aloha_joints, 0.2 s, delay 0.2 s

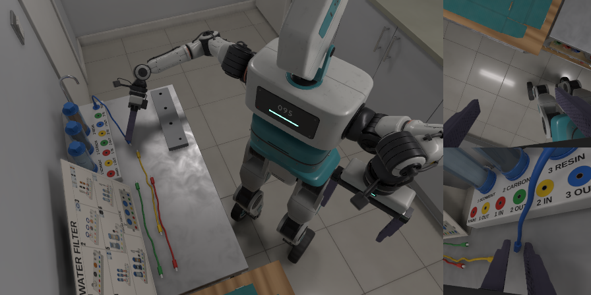R joints 128 133 -131 100 103 -53 7, 354 -539 880, 70 27 -66, -41 -60 -68, 23. L joints -7 130 39 109 137 -100 39, 325 297 1228, 0 0 -100, 0 -100 0, 128. Torso joints 394. Base. Camera 770 267 1962, -46 -36 -81, -63 78 0
[-0.117, 2.262, 0.678, 1.896, 2.395, -1.737, 0.687, 1.00, 2.241, 2.313, -2.280, 1.753, 1.803, -0.920, 0.128, 0.18, 0.394, 0.000, 0.000, 0.000]

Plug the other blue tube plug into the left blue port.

[-0.117, 2.262, 0.678, 1.896, 2.395, -1.737, 0.687, 1.00, 2.245, 2.307, -2.292, 1.751, 1.799, -0.911, 0.132, 0.00, 0.394, 0.000, 0.000, 0.000]
